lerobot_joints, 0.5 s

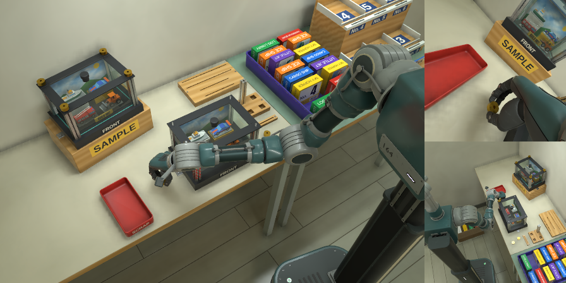R joints 15 12 10 76 -18 -67 51, 548 -396 52, 1 1 -100, 53 -85 0, 18, tips 15 30 124, 24 62 125, 6 64 125, -10 43 55, -22 42 51. Torso joints 849. Base. Camera 639 327 1130, -22 -59 -78, -94 34 0
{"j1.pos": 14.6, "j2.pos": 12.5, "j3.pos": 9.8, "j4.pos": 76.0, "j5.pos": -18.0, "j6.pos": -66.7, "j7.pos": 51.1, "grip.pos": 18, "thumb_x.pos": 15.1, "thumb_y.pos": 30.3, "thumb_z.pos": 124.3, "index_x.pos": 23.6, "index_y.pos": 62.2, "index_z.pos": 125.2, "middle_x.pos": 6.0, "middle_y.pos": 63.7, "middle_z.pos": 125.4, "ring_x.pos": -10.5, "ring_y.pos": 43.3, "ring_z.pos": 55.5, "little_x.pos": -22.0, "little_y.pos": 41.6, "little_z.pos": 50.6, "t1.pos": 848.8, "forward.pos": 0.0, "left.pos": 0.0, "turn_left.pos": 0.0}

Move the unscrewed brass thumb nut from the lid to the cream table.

{"j1.pos": 15.0, "j2.pos": 12.1, "j3.pos": 9.6, "j4.pos": 69.1, "j5.pos": -19.6, "j6.pos": -60.4, "j7.pos": 53.7, "grip.pos": 3, "thumb_x.pos": 16.2, "thumb_y.pos": 46.8, "thumb_z.pos": 119.2, "index_x.pos": 22.4, "index_y.pos": 54.2, "index_z.pos": 122.7, "middle_x.pos": 5.8, "middle_y.pos": 55.5, "middle_z.pos": 122.1, "ring_x.pos": -10.3, "ring_y.pos": 42.8, "ring_z.pos": 55.6, "little_x.pos": -21.6, "little_y.pos": 41.6, "little_z.pos": 50.5, "t1.pos": 848.8, "forward.pos": 0.0, "left.pos": 0.2, "turn_left.pos": 0.0}
